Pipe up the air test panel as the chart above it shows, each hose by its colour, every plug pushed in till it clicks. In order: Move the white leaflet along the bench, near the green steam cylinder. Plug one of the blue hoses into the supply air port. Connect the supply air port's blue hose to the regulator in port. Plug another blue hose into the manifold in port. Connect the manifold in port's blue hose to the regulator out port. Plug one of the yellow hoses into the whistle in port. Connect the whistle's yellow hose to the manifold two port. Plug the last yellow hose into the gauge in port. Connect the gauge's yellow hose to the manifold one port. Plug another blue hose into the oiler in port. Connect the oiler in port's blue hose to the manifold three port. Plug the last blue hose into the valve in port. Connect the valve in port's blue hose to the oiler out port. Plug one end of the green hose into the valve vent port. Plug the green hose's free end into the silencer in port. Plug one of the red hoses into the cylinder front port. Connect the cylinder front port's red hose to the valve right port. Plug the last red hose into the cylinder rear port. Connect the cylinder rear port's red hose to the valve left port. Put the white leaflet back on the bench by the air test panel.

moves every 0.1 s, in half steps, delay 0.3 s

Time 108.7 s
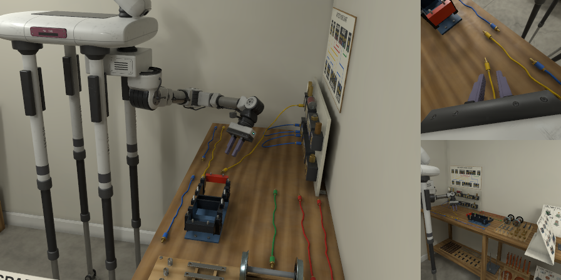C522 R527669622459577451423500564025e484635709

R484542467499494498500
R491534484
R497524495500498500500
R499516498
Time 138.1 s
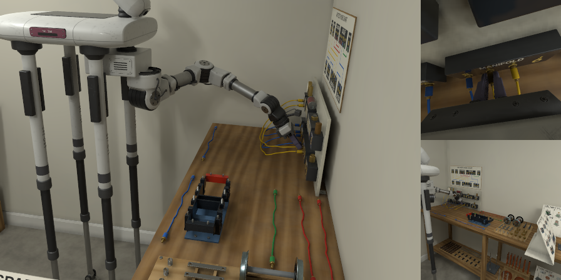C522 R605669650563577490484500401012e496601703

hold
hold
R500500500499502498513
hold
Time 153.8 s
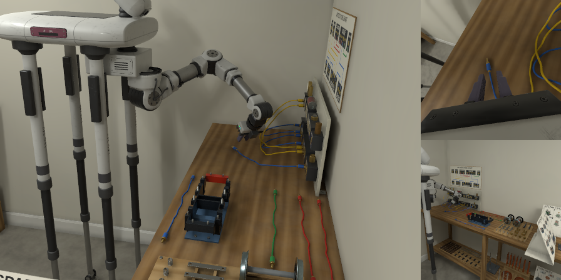C522 R542667661473576559591500541025e505588690

hold
R490516514
R479534529500498500500
R472546540498496501500
R470550541498496501500e488478504
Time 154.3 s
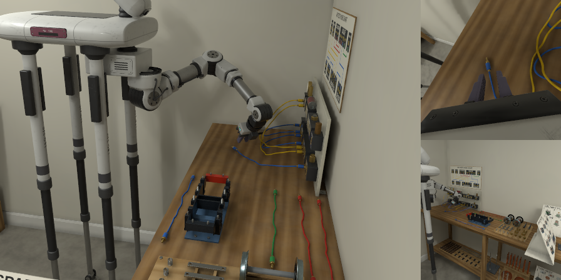C522 R542668661473576559591500542025e505588691

R479544529e501448477
R489534515e512450465
R496524508e513468469
R500516503e510480476
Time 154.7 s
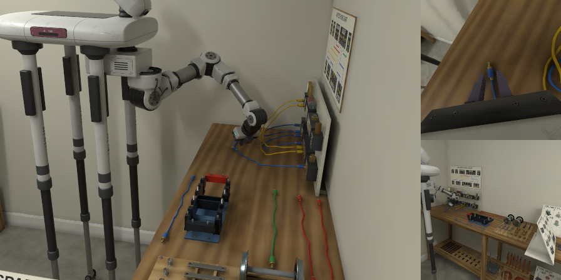C522 R536678669471576558590501544025e503585691

hold
R501508502499500498475
hold
hold
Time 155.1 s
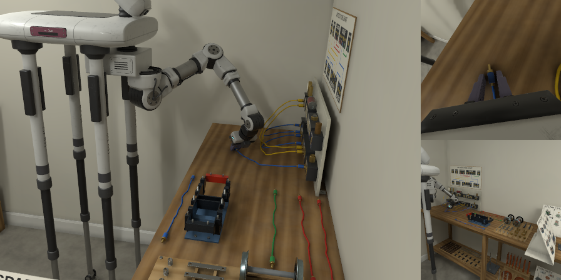C522 R535682670471576558590500544025e505580686

hold
hold
hold
hold
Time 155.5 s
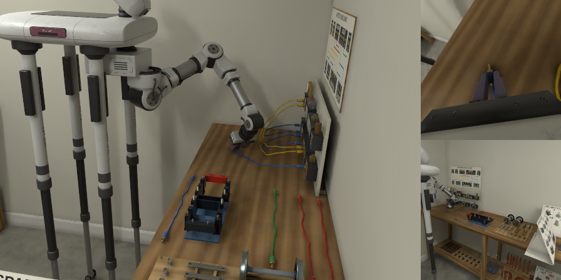C522 R535682670471577558590500544013e505579686

hold
R501494502e494508512
R501478502e482510527
R502460499500504500500e477510531
R503448490500512500500e481496518
R509452479501528502500e489490508
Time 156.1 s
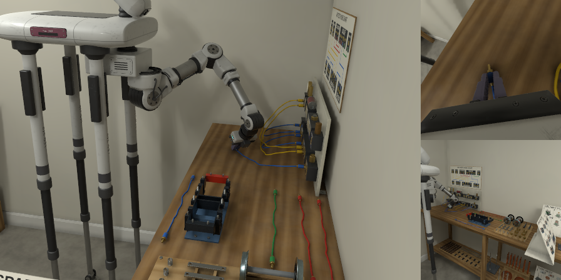C522 R535680670472577558590500544012e503580689

R515464470501542502500e496500505
R521474463500550500500e502500496
R527478462500552500500e503506500
R534482461500552500500e506514501
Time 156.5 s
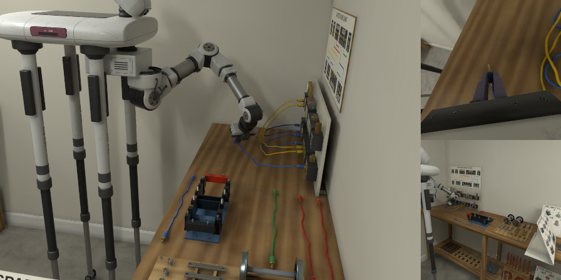C522 R537670666483577562597500526012e500580692

R538486461500552500500e507506495
R542490463500552500500e505502497
R545492463500552500500e503518508
R546494465500552500500e500518510
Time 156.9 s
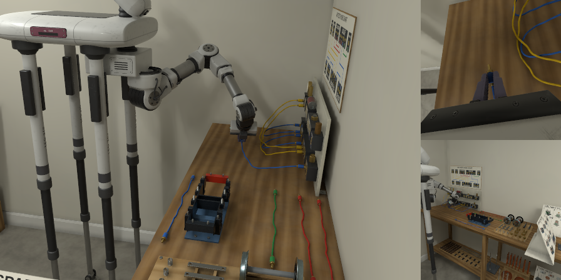C522 R544666658508577564599501487012e501581691

R548496464499552498500e497508507
R549498465499552498500e495520513
R549500465500552500500e492526520
R549502465500552500500
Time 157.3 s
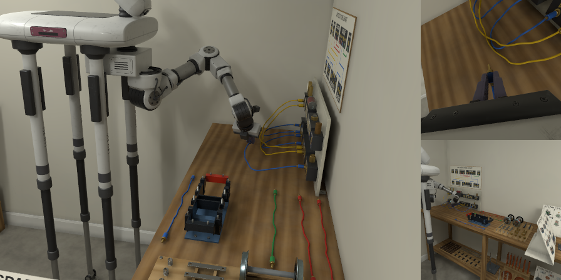C522 R554665651532577556587500450012e501584692

R549500465499552498500
R547502467499552498500
R547502469500552500500
R547504469498552501500
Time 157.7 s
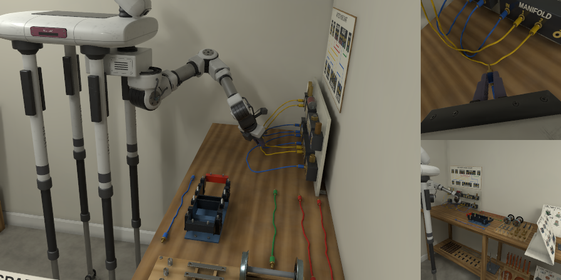C522 R565665643551577540561500421012e500587695

R547504467497554500500
R546506468497552500500
R546506468500552500500e493502507
R545506471500550500500e497500502
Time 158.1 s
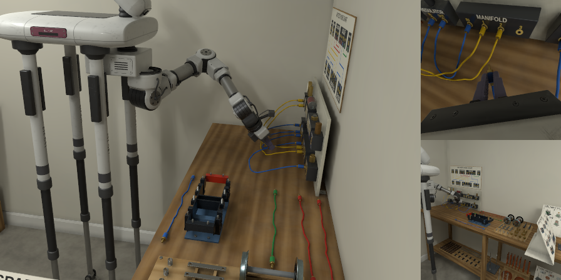C522 R575665636562577517526500404012e497588698

R545508473497544500500e502502499
R545510481497530500500e511508492
R544510486500516500500
R535510490
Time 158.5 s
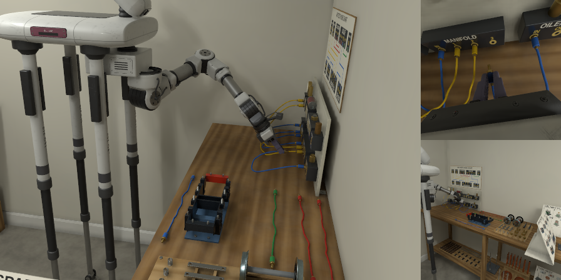C522 R585667629564577494490500400012e496589699

R524506495
R512504499
R506502501
hold
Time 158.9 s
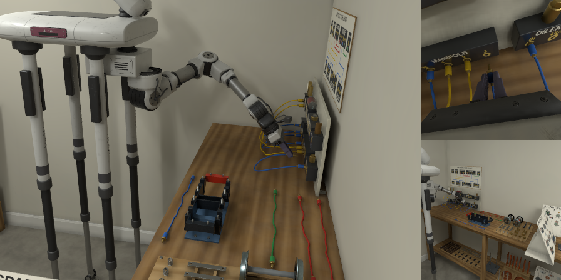C522 R593669627563577489483500401012e500591696

hold
hold
R510498498499500498500
R521498495
R525500494499500498500
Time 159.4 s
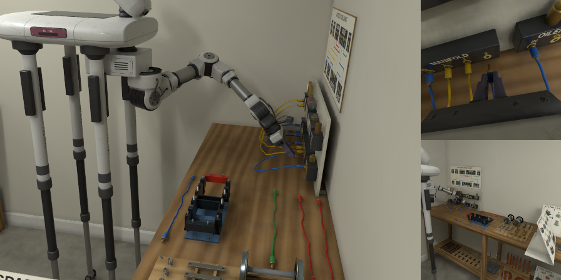C522 R593669627563577489483500401012e501591696

R524500495
R522498497500500497500
R525498497
R527500496
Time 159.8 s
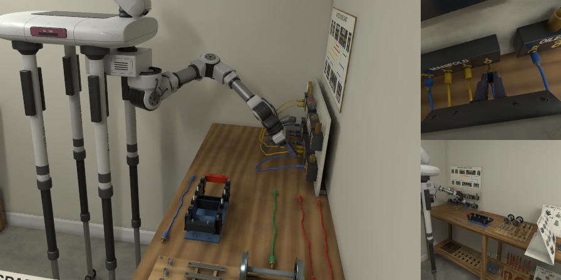C522 R597669626564576489483499401012e503593694

R527500496
R525500497
hold
R512500499
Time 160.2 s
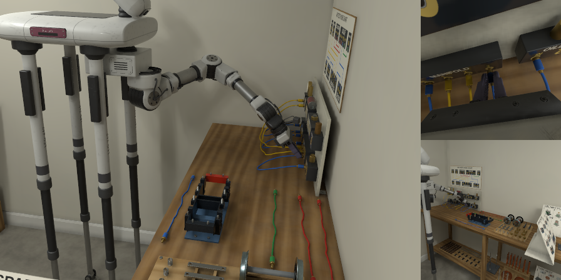C522 R601669626564576489483500401012e505593692

R507500500
R503500500e497496502
R498500501
hold
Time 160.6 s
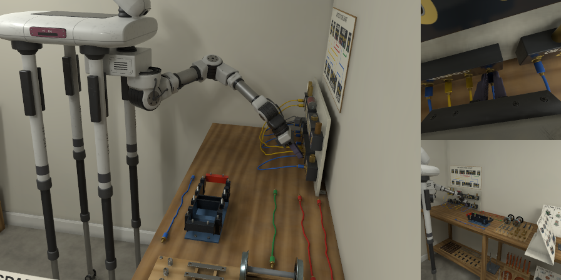C522 R601669626564576489483500401012e505593692

hold
hold
hold
R498500501500500500513
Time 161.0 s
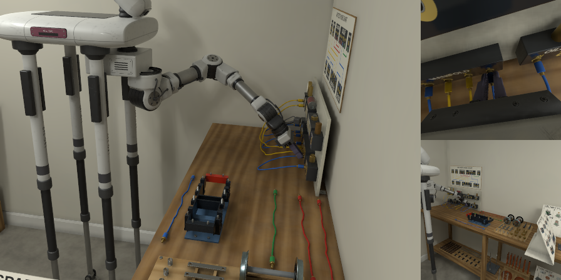C522 R601669626565575489483500401012e505593692

hold
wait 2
R500498500
hold
R496494501
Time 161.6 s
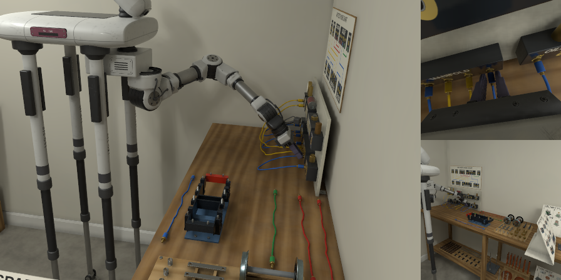C522 R601669626565575489483500401025e505593693

R487482502
R476468505
R469458507500498500500
R460458509500488503500e474476516
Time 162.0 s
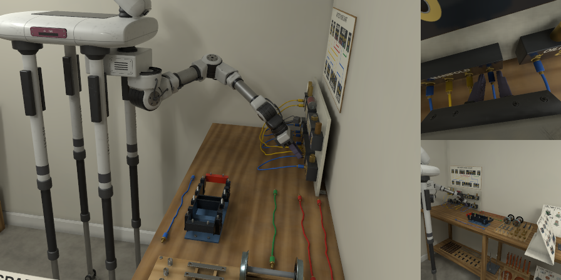C522 R600667626565575489483500401025e504591693

R452466512499474506500e482494515
R446474514500462507500e490494507
R443480516500456507500e498502504
R441482517499452508500e503506500
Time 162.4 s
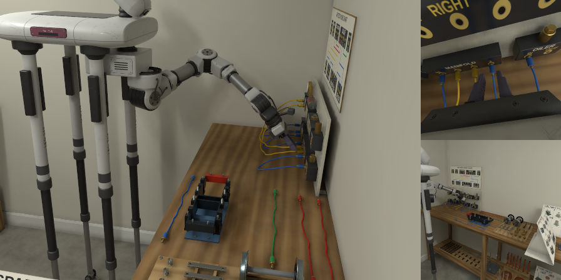C522 R591658628564576495493499400025e498587697

R439482518499452508500e504496495
R444484515499456508500
R456488511500466507500
R473492507501478504500
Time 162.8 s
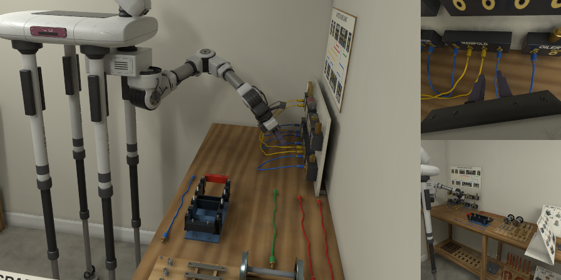C522 R578654632558580515526499403025e498587697

R490496502500490503500
hold
hold
hold
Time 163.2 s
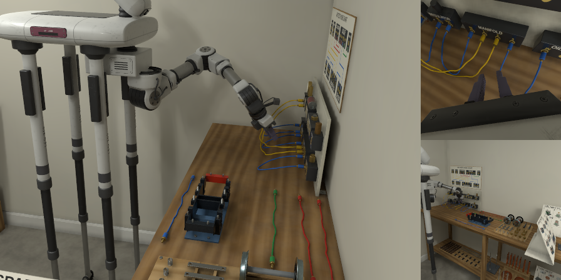C522 R572652633552582524542500409025e499584695

B496496500
B490489500
B483481500
B477474500
B471469500
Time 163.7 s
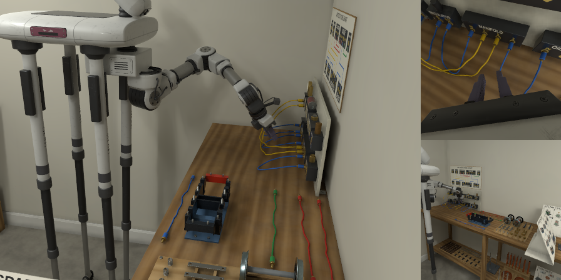C522 R570653632551582524542500409025e497584694

B467465500
B465462500
B464461500
B465461500
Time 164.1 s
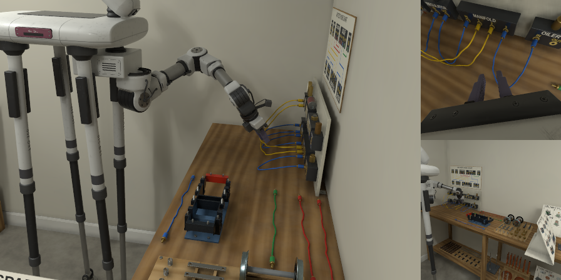C522 R559652623552582524542500409025e483584683

B467464500
B470468500
B474473500
B480478500
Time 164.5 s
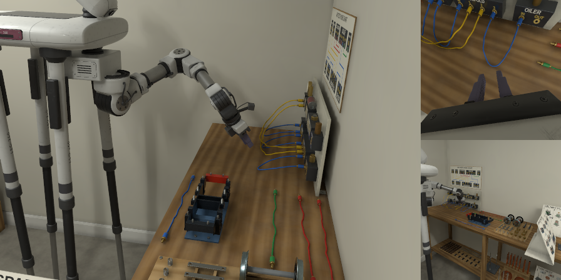C522 R538652607552582524542500409025e465584669

R501502502 B487486500
B495494500
hold
hold
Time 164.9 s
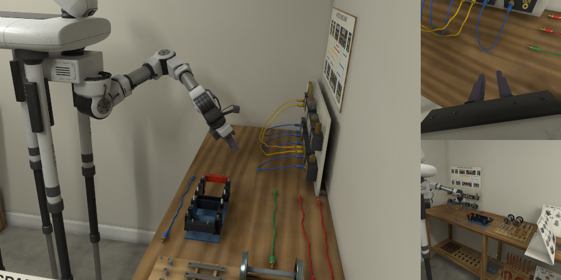C522 R528652599552582524542500409025e455584661

hold
hold
hold
hold
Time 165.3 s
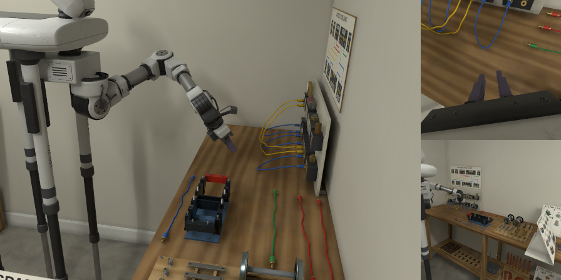C522 R528652599552582524542500409025e455584661

R480496492500490500500e507512500
R453492482500478500500e519524492
R429494472500468500500e527514479
R411500467500460500500
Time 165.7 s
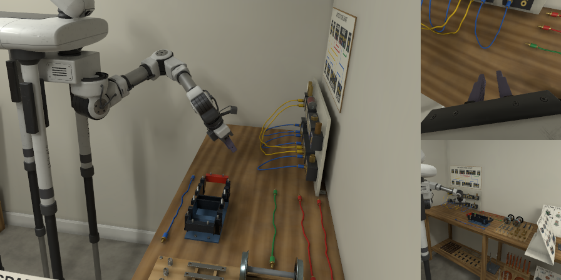C522 R528652599551582525543500410025e455585661

R403510463500458500500e536478447
R403520463500456500500e540480442
R404532465501454502500e548504439
R410542466501456502500
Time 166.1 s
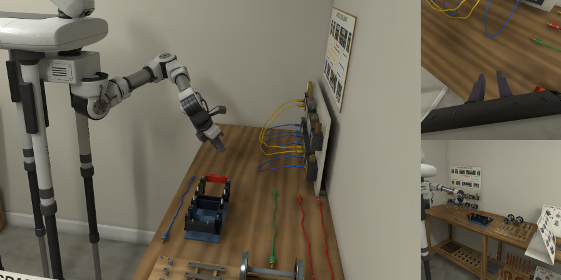C522 R511651592544582536564499423025e461585654

R428552475501466502500e542522446
R450556481501476502500e532516455
R474548491501486502500
R490534497
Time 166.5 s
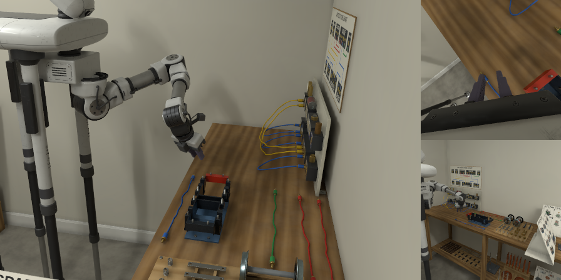C522 R492659585531582548585499447025e471588642

R500520500498500501500
R500508500
R500502500
hold
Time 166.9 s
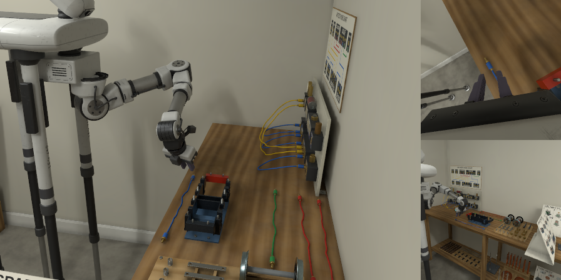C522 R487668583526582551589500454025e474591638

hold
R506516515500500500505
R513532532
R517544545500498500500
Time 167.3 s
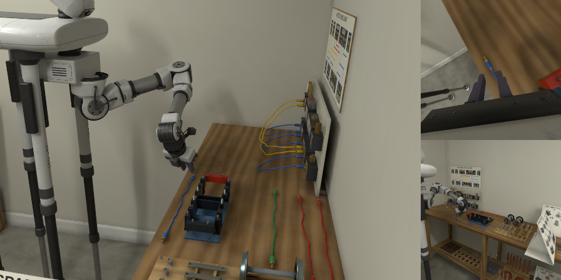C522 R487669583526582551589500454025e474591638

R517546545
R512542531
R506532515
R503522505
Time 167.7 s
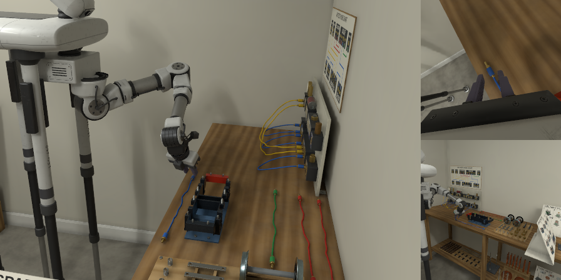C522 R490677591526582551589500455030e471595644

R501516502
hold
hold
R500504500500500500470
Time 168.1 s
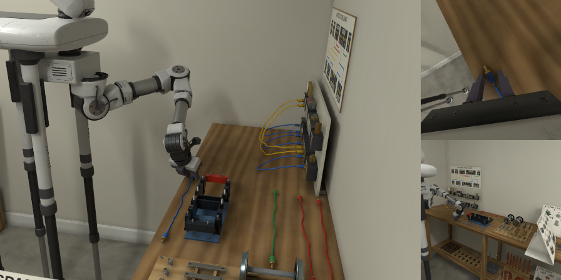C522 R491682594526582551589500455030e471597645

hold
hold
hold
hold
hold
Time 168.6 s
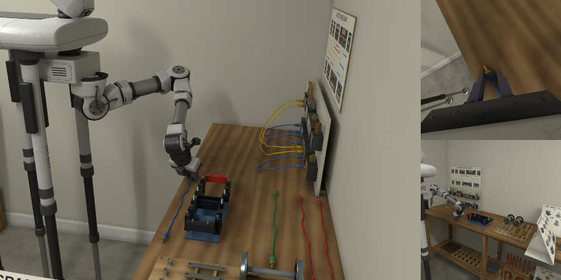C522 R491682593526582552589500455013e472597645

hold
hold
hold
hold
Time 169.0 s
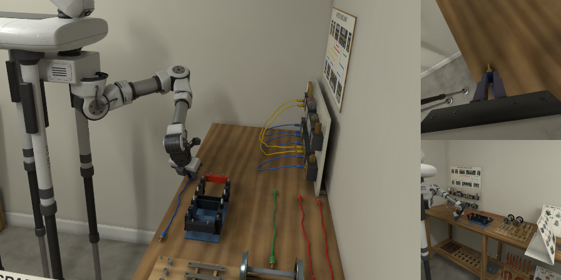C522 R491682593526582551589500455012e472597645

hold
R501490502
R501472502
R506452508500502500500
R515442518500508500500
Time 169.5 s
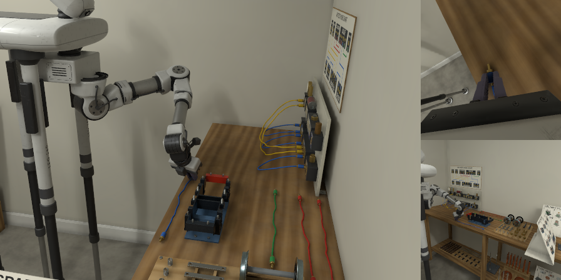C522 R491682594526582551589500455012e471597645

R532442539500518500500
R546444555500524500500
R552446564500528500500e428476571
R552446566500530500500e422498577
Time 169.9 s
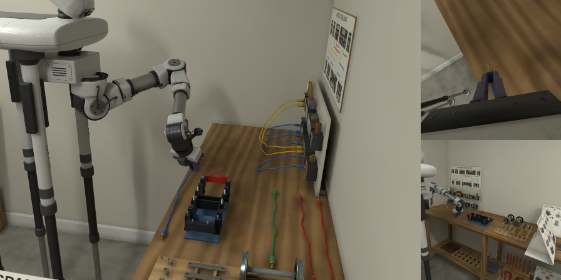C522 R495670598529582549586500449012e465588651

R550446567502530499500e420500571
R549444566500530497500e422512563
R549442566500530500500e423514557
R551442565500530500500
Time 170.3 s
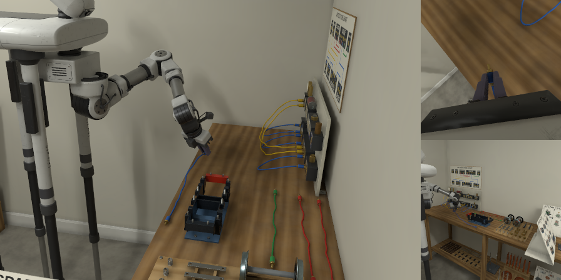C522 R507657614540582541571500430012e449585666

R554444562502530499500
R559446556502530499500
R569450546500530500500
R577454536499530498500
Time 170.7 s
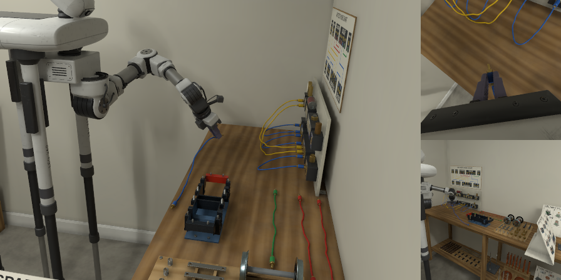C522 R517646626547582532556500417012e433586676

R587462522500530497500
R592470509502530499500
R597480495502530499500
R598488487500530500500
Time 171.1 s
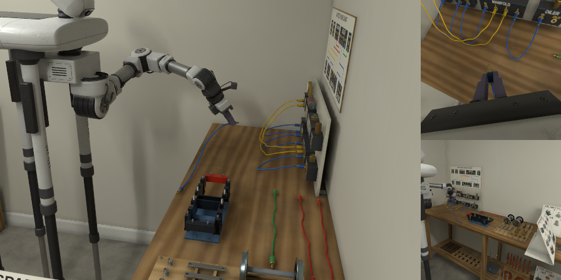C522 R533636634554582520536500407012e431587677

R600496479500530500500
R598500472502530499500
R596504466502530499500
R595504465500530500500
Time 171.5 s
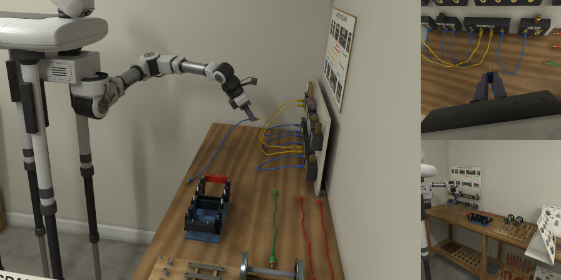C522 R554633632556582508515500401012e444591672

R594508463500528500500
R589508464500526497500
R574510470500518497500
R559512480500510500500
